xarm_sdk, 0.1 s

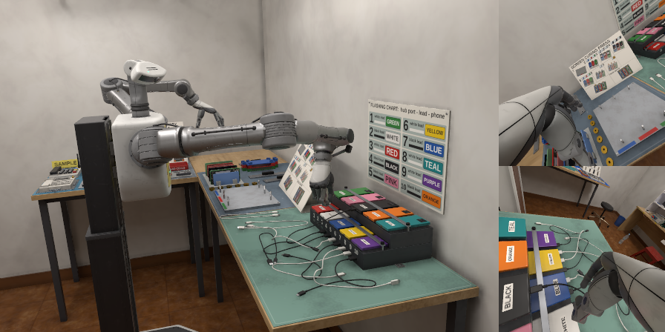R 667 -242 138, 24 8 -97, -70 -68 -23, 6, tips 17 35 123, 18 67 124, 7 47 80, -11 43 71. L 356 450 333, 0 0 -100, -100 0 0, 104, tips 9 10 133, 25 -112 135, 6 -113 135, -11 -113 131. Base. Camera 86 -1536 633, 22 95 -24, 97 -24 -5
right.set_servo_cartesian([667.0, -242.0, 138.2, -166.8, -6.1, -47.3])
right.set_gripper_position(53)
right.move_thumb(17.0, 34.6, 122.8)
right.move_index(18.2, 67.5, 123.5)
right.move_middle(6.8, 47.0, 79.8)
right.move_ring(-10.8, 43.2, 71.0)
left.set_servo_cartesian([355.6, 449.5, 332.6, 179.9, 0.0, -90.0])
left.set_gripper_position(850)
left.move_thumb(8.8, 9.9, 133.1)
left.move_index(24.9, -112.4, 134.8)
left.move_middle(6.5, -112.6, 135.3)
left.move_ring(-11.4, -113.2, 131.3)
base.move(0.0, 0.0, 0.0)

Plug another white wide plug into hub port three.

right.set_servo_cartesian([640.2, -218.5, 132.2, -168.7, -6.1, -72.6])
right.set_gripper_position(52)
right.move_thumb(17.4, 34.5, 122.8)
right.move_index(17.9, 67.0, 123.3)
right.move_middle(6.6, 46.6, 80.5)
right.move_ring(-10.9, 43.2, 71.1)
left.set_servo_cartesian([356.0, 449.5, 332.3, 179.8, 0.0, -90.0])
base.move(0.2, 0.0, 0.0)
